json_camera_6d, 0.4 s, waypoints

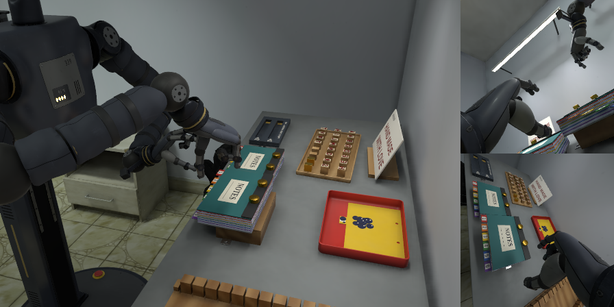R -24 31 900, 1 89 45, 89 -22 40, 49, tips 15 3 124, 15 91 125, 7 44 74, -10 40 66, -22 39 60. L -102 -1 1172, 94 30 -19, -18 85 50, 83, tips 15 2 125, 24 -96 126, 6 -96 126, -10 -40 66, -21 -39 60. Base. Camera 1433, -2 -89 -45
{"right": {"position": [-0.024, 0.031, 0.900], "rotation": [-0.458, -0.397, 0.796, 0.889, -0.217, 0.403], "gripper": 0.049, "thumb": [0.015, 0.003, 0.124], "index": [0.015, 0.091, 0.125], "middle": [0.007, 0.044, 0.074], "ring": [-0.010, 0.040, 0.066], "little": [-0.022, 0.039, 0.060]}, "left": {"position": [-0.102, -0.001, 1.172], "rotation": [-0.307, 0.431, -0.849, -0.177, 0.850, 0.496], "gripper": 0.083, "thumb": [0.015, 0.002, 0.125], "index": [0.024, -0.096, 0.126], "middle": [0.006, -0.096, 0.126], "ring": [-0.010, -0.040, 0.066], "little": [-0.021, -0.039, 0.060]}, "base": [0.000, 0.000, 0.000]}

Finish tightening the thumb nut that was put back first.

{"done": true}
